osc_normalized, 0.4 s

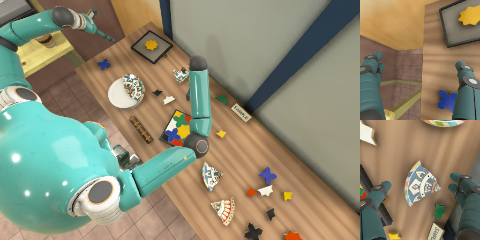R 621 -131 889, 10 6 -99, 99 9 11, 106, tips 0 -62 145, 12 61 147, -12 61 147. L 542 433 993, 61 24 -76, -13 -91 -40, 126, tips 0 75 145, 12 -74 147, -12 -74 147. Base. Camera 263 -365 1636, 23 23 -94, 66 -75 -3

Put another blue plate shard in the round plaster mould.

[0.066, -0.145, -0.057, -0.043, 0.136, -0.386, -0.68, 0.000, 0.000, 0.000, 0.000, 0.000, 0.000, 0.000, 0.000, 0.000, 0.000, 0.000, 0.000, 0.000, 0.000, 0.000, -1.00, 0.000, 0.000, 0.000, 0.000, 0.000, 0.000, 0.000, 0.000, 0.000, 0.000, 0.000, 0.000]
